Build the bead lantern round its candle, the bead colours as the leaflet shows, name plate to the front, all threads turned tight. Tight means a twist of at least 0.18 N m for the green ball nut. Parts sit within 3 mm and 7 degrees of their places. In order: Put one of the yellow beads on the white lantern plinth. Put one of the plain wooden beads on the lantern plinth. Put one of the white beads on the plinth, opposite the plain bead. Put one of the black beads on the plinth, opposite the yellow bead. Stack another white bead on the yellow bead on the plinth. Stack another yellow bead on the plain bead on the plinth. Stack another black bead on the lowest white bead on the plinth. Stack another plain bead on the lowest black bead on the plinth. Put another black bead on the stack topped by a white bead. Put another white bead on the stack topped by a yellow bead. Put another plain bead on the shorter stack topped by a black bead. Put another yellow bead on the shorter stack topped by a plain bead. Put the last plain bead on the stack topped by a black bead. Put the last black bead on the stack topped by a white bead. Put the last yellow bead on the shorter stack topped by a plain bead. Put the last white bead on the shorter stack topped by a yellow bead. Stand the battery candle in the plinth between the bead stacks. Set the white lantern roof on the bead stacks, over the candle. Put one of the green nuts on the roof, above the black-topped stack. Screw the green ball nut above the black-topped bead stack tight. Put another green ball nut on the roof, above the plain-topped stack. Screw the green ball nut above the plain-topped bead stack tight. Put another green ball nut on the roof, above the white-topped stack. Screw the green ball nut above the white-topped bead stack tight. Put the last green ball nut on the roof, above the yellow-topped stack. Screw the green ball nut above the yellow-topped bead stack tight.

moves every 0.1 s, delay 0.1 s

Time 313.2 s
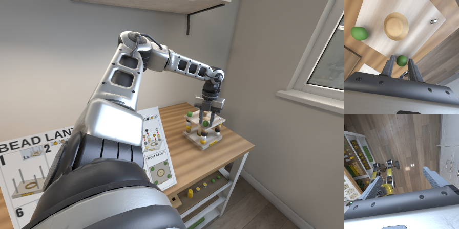C530 R599508181500600500547500412110e549480136 L538581369500600499591500458036e473506345 E562530

L500500500500442500500
L500500500500442500500e506491496
L500500500500441501500
L500500500500442501500
L500500500500452500500
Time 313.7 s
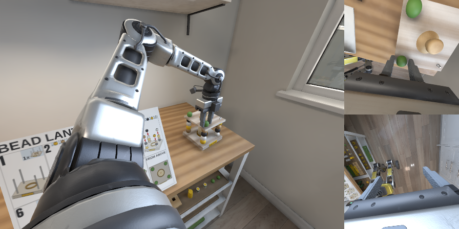C530 R599508181500600500547500412110e549480136 L538582369500600500577501563036e477500342 E562530

L500500500500464500500
L500500500500480500500
L500499500500493500476
hold
L500500500
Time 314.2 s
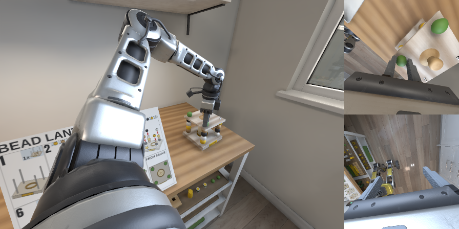C530 R599508181500600500547500412110e549480136 L538582369500600500541500591026e479497340 E562530

hold
L500500500500502500500
L500500500500520500500e495507504
L500500500500544500500
L500500500500556500500
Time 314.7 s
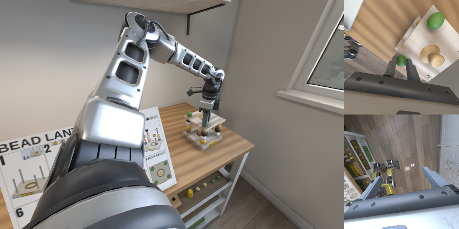C530 R599508181500600500547500412110e549480136 L538581369500600500560500580026e478497341 E562530

L500500500500558500500
L500500500500558500500
L500500500499559500500
L500500500499559500500
L500500500500558500500e493512506
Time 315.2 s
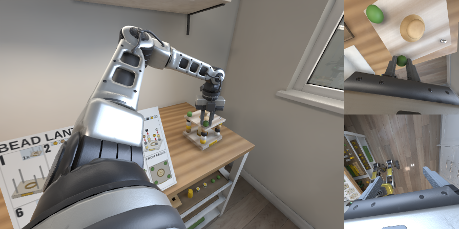C530 R599508181500600500547500412110e549480136 L538581369499600500598500480026e475503344 E562530

L500500500500558499500
L500500500500559500500
L500500500500559500500
L500500500499559500500
L500500500499559500500
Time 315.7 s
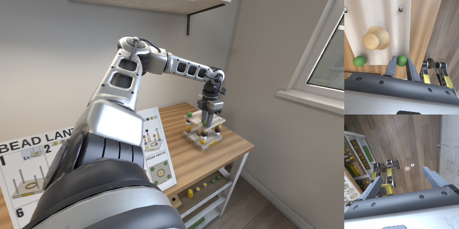C530 R599509181500600500547500412110e549480136 L538582369500600500525500403026e472509346 E562530

L500500500499558500500e496509503
L500500500500558499500
L500500500499559499500
L500500500500559500500
L500500501500558500500
